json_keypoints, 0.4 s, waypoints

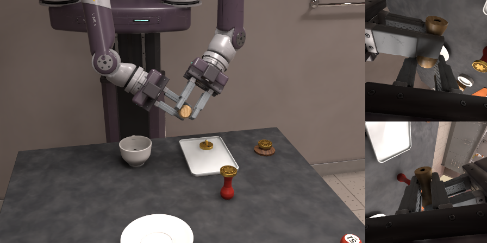R 444 197 174, 9 84 -54, -37 53 76, 21. L 478 206 193, 58 -49 -65, 10 83 -54, 32. Camera 1384 197 610, -90 0 -44, 0 100 0
{"right": {"points": [432.9, 97.0, 238.9, 451.4, 186.4, 158.3, 436.3, 208.2, 189.4]}, "left": {"points": [409.3, 264.6, 271.2, 481.0, 227.4, 178.6, 476.0, 183.9, 207.0]}}

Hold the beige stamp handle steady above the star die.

{"right": {"points": [433.7, 96.8, 238.7, 448.1, 191.8, 166.0, 440.7, 202.4, 181.3]}, "left": {"points": [409.5, 264.4, 271.6, 482.1, 237.2, 172.6, 475.3, 174.4, 213.3]}}
